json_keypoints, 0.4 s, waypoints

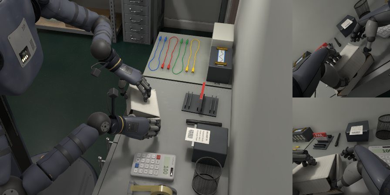R 504 -24 66, 9 76 -64, 99 -16 -4, 82, tips 14 -1 125, 21 96 125, 4 96 125, -12 97 122, -27 94 107. L 455 71 90, 10 -2 -99, -98 18 -11, 65, tips 16 -15 124, 20 -95 124, 3 -94 124, -13 -84 122, -27 -84 109. Camera 591 -795 883, -8 74 -67, 99 10 0
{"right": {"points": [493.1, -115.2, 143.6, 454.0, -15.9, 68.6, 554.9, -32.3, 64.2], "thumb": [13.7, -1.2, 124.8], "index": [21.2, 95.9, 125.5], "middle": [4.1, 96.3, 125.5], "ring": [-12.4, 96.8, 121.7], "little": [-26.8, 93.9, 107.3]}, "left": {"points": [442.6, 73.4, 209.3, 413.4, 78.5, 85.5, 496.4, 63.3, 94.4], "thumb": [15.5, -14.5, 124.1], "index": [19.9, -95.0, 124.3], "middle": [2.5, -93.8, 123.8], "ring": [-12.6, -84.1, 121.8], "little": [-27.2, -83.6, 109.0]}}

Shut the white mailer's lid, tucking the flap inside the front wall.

{"right": {"points": [490.5, -118.9, 163.4, 452.5, -19.7, 87.8, 553.3, -36.3, 84.3], "thumb": [12.4, -1.6, 124.8], "index": [21.2, 96.1, 125.5], "middle": [4.1, 95.8, 125.5], "ring": [-12.2, 97.0, 121.7], "little": [-27.5, 97.0, 105.6]}, "left": {"points": [443.2, 70.4, 208.0, 413.6, 76.0, 86.7, 481.7, 62.6, 89.4], "thumb": [15.5, -13.1, 124.1], "index": [20.8, -84.0, 125.3], "middle": [4.0, -85.8, 124.9], "ring": [-12.4, -83.1, 122.0], "little": [-27.3, -83.5, 108.9]}}
